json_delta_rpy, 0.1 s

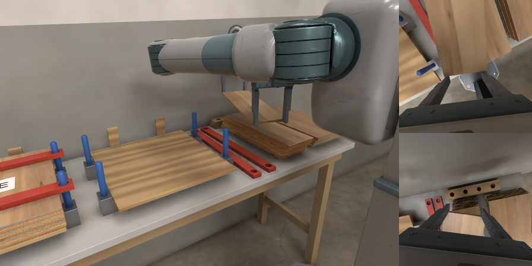R 737 -113 193, 5 -2 -100, -34 -94 0, 96. L 340 33 189, -5 1 -100, -34 -94 1, 97. Base. Camera -303 685 524, 80 -46 -39, -51 -86 -2

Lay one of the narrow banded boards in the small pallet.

{"right": {"position": {"x": 0.0, "y": 2.8, "z": -0.1}, "rotation": {"roll": 0.0, "pitch": 0.1, "yaw": -3.1}}, "left": {"position": {"x": 9.6, "y": 22.0, "z": 0.0}, "rotation": {"roll": -0.1, "pitch": -0.2, "yaw": -3.3}, "grip": 0.75}}
